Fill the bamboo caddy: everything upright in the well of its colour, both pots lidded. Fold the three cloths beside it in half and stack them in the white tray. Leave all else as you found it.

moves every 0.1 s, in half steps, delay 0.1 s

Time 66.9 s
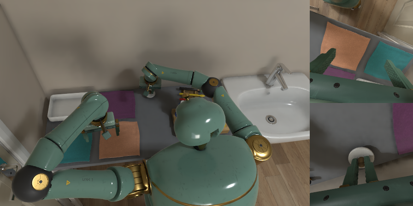C552 R506740454501598522400500502015e574685418 L460707363500600500404500471110e434647296

R547462491
R565470487e575482523
R574476487
R577480485
R579478484
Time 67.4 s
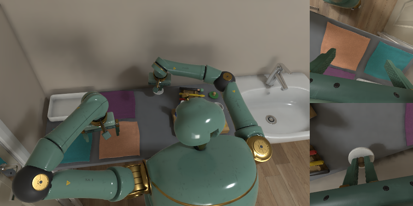C552 R517731453500597522400500501015e590679423 L460707363500600500404500471110e434647296

R579478484
R579480484497502501500
R579480484
R579480484
R579480486
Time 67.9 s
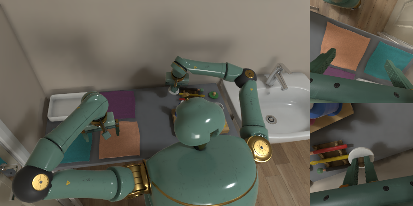C552 R540725449499597522400499502015e612675424 L460707363500600500404500471110e434647296

R579480486
R579480484
R579480484
R577482479
R573486473e569502472
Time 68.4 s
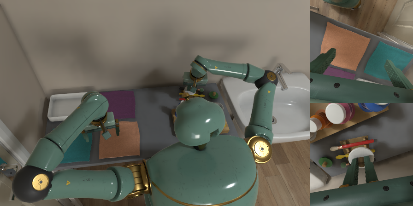C552 R561720445500597522400499502015e632672419 L460707363500600500404500471110e434647296

R570490465e568506471
R569494457e565510468
R567498451
R565498451
R560498453
